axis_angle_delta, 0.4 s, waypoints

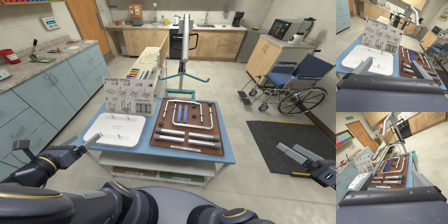R 321 -384 346, 85 45 -29, 32 -86 -39, 110. L 238 385 329, 94 -4 -34, 5 -97 25, 110. Base. Camera 50 12 728, 69 12 -71, 18 -98 0

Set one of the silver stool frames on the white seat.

right position: 0.0 -0.1 0.0; rotation: -0.59 -0.14 -0.80 0.1
left position: 0.0 -0.1 0.1; rotation: -0.25 -0.47 -0.85 0.1
base: 2.3 10.9 1.5
